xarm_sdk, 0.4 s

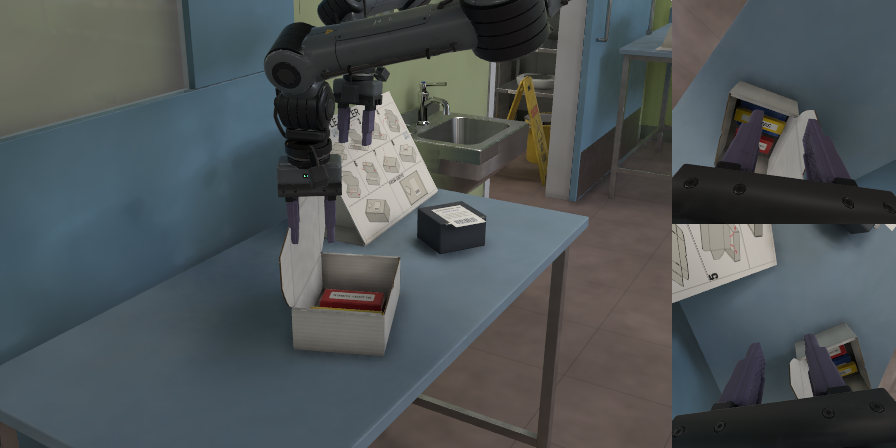R 271 -292 1121, 10 9 -99, -67 74 0, 44. L 516 137 1106, -4 -8 -100, 93 -36 -1, 44. Base. Camera 877 1222 1574, -32 -87 -37, -94 35 -2
right.set_servo_cartesian([271.4, -292.1, 1120.7, -179.8, 7.9, -137.7])
right.set_gripper_position(395)
left.set_servo_cartesian([515.7, 137.2, 1105.6, -179.2, 5.0, 69.2])
left.set_gripper_position(400)
base.move(0.0, 0.0, 0.0)

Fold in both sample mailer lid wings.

right.set_servo_cartesian([338.3, -236.1, 1111.7, -179.9, 7.3, -127.1])
left.set_servo_cartesian([539.5, 104.6, 1107.1, -180.0, 6.3, 62.6])
